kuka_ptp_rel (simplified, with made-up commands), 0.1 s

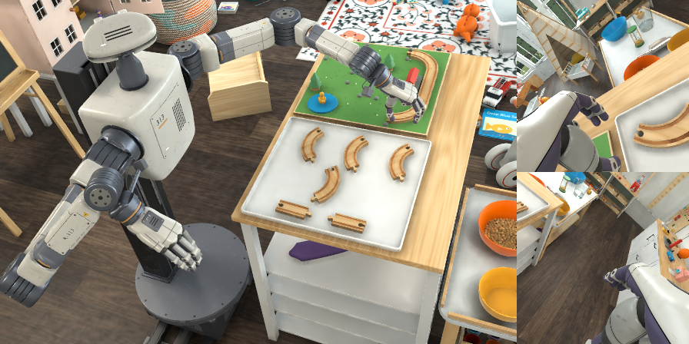R joints -29 80 73 132 92 -98 32, 356 -395 1072, 0 0 -100, 100 0 0, 96, tips 15 -12 123, 21 106 124, 4 106 125, -13 107 122, -28 104 102. L joints 87 50 -86 79 60 -59 43, 714 338 913, 8 2 -100, -99 -12 -8, 53, tips 15 -13 124, 24 -81 125, 6 -81 125, -10 -40 66, -21 -39 59. Torso joints 601. Base. Camera 920 -946 2069, -34 60 -72, 92 37 -13

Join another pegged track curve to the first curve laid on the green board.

L: PTP_REL {A1 -1.26, A2 -1.81, A3 0.09, A4 -0.56, A5 0.01, A6 0.70, A7 -0.46}
L: GRIP(53.3)
